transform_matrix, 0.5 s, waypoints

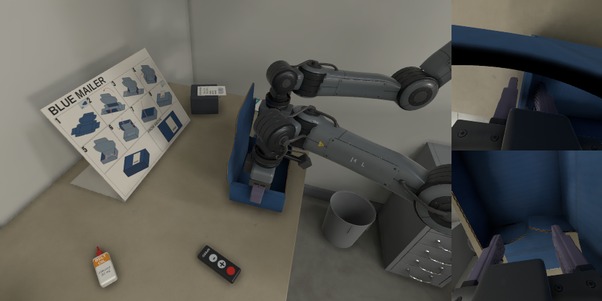R 567 -58 74, 0 0 -100, 100 2 0, 72. L 556 157 55, 7 1 -100, 5 -100 -1, 28. Base. Camera 499 599 582, 24 -71 -66, -94 -33 2
right matrix: -0.015 1.000 0.003 0.567 1.000 0.015 0.005 -0.058 0.005 0.003 -1.000 0.074; gripper: 0.072
left matrix: 0.996 0.050 0.070 0.556 0.050 -0.999 0.015 0.157 0.071 -0.011 -0.997 0.055; gripper: 0.028
base: 0.000 0.000 0.000

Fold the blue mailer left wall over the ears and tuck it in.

right matrix: -0.016 1.000 -0.001 0.564 1.000 0.016 0.003 -0.058 0.003 -0.001 -1.000 0.066
left matrix: 0.997 0.050 0.066 0.555 0.049 -0.999 0.007 0.158 0.067 -0.003 -0.998 0.061
